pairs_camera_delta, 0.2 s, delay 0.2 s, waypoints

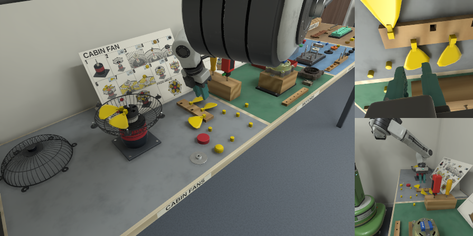R 95 -92 854, 31 61 73, -69 -39 61, 23. Base. Camera 531, -7 -81 -59

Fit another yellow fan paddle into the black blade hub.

position x=+8 y=+23 z=+22 rotation rx=+0.3 ry=+3.6 rz=+2.7 | base forward=+0 left=+0 turn_left=+0.0
